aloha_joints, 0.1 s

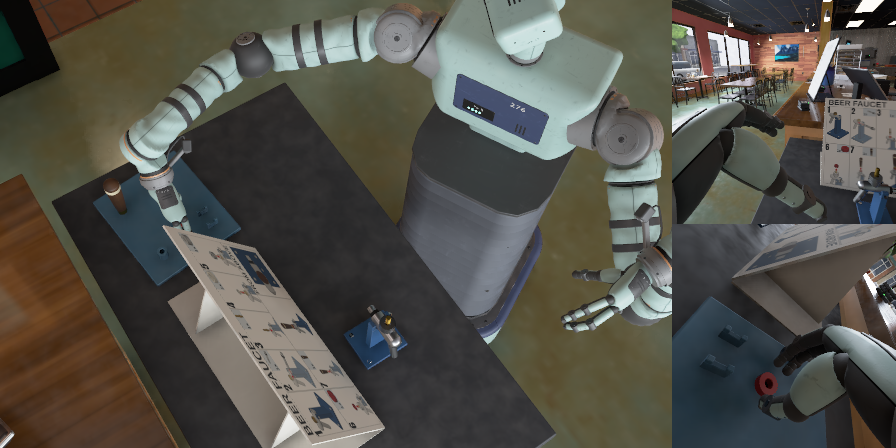R joints 49 69 -27 59 132 -88 -37, 563 -463 33, 0 0 -100, 60 80 0, 33, tips 12 17 104, 20 62 105, 5 62 105. L joints 52 37 34 127 118 -137 107, 457 266 331, 29 -72 -62, -95 -16 -26, 81, tips 13 10 103, 18 -89 104, 3 -89 105. Torso joints 213. Base. Camera 1080 175 1522, -41 -22 -89, -50 86 2
[0.903, 0.646, 0.591, 2.224, 2.063, -2.386, 1.872, 1.00, 0.013, 0.010, 0.103, 0.018, -0.089, 0.104, 0.003, -0.089, 0.105, 0.849, 1.210, -0.473, 1.037, 2.296, -1.534, -0.652, 0.41, 0.012, 0.017, 0.104, 0.020, 0.062, 0.105, 0.005, 0.062, 0.105, 0.213, 0.000, 0.000, 0.000]

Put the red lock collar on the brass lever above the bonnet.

[0.902, 0.646, 0.592, 2.224, 2.063, -2.386, 1.872, 1.00, 0.013, 0.010, 0.103, 0.018, -0.089, 0.104, 0.003, -0.089, 0.105, 0.838, 1.196, -0.471, 1.026, 2.285, -1.520, -0.672, 0.35, 0.013, 0.021, 0.104, 0.020, 0.058, 0.105, 0.005, 0.057, 0.105, 0.213, 0.000, 0.000, 0.000]
